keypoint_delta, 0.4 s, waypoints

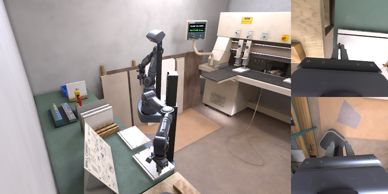R -49 790 2031, -1 100 0, 73 0 69, 34. L 77 889 793, 0 100 0, -57 0 82, 6. Base. Camera 946, 0 43 90, 100 1 0

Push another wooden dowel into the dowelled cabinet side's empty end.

L500511500503500495496500506 B500500500
